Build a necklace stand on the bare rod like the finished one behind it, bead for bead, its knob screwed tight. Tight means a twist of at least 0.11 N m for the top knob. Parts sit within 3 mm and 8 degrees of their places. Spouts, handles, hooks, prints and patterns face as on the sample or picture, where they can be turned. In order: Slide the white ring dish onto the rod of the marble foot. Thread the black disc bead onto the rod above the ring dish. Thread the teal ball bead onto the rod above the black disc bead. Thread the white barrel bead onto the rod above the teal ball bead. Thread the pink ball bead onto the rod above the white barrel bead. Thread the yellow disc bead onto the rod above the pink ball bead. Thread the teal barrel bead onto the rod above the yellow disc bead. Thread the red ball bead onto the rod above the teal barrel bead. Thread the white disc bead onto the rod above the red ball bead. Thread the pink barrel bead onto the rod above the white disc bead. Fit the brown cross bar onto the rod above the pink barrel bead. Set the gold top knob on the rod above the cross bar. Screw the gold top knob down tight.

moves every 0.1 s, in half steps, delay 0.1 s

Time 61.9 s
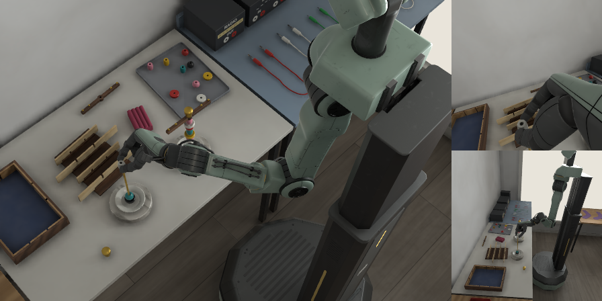C558 R441867466432572486480500598008t519533649i522567651m508554576r487551567e559877460

R500542500
R500562500
R500576500
R501586502
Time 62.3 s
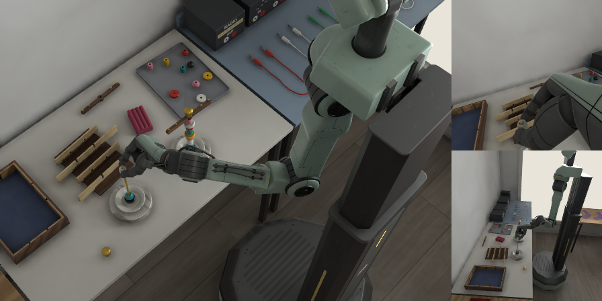C558 R441876466432572486480500598008t520533648i522567651m508554576r487551567e564878461

R498588501t501511498
R500588500
R500582500
R500566500
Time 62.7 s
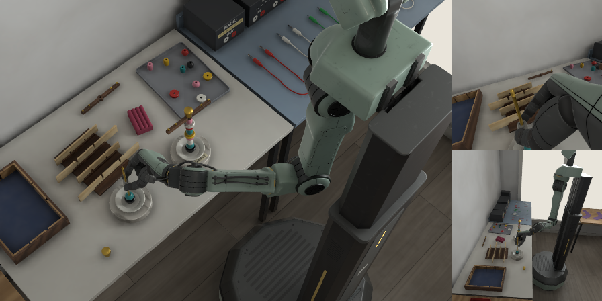C558 R441896466432572486480500598008t520533648i522567651m508554576r487551567e571878463

R501546502
R500526500
hold
hold
